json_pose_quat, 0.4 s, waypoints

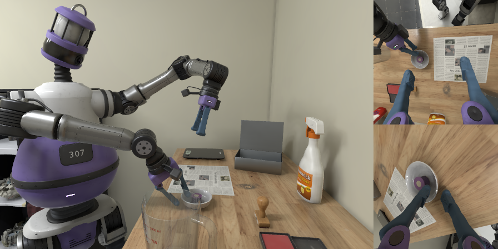R 561 205 39, 15 48 -87, -27 -82 -50, 25. L 499 333 223, -11 -29 -95, -85 52 -6, 100. Camera 1056 -164 373, -77 61 -17, 63 78 -1
{"right": {"position": [0.561, 0.205, 0.039], "rotation": [0.256, -0.954, 0.151, -0.040], "gripper": 0.025}, "left": {"position": [0.499, 0.333, 0.223], "rotation": [0.118, 0.479, -0.864, 0.103], "gripper": 0.100}}

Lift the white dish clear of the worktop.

{"right": {"position": [0.564, 0.211, 0.029], "rotation": [0.255, -0.954, 0.153, -0.041]}, "left": {"position": [0.500, 0.333, 0.223]}}
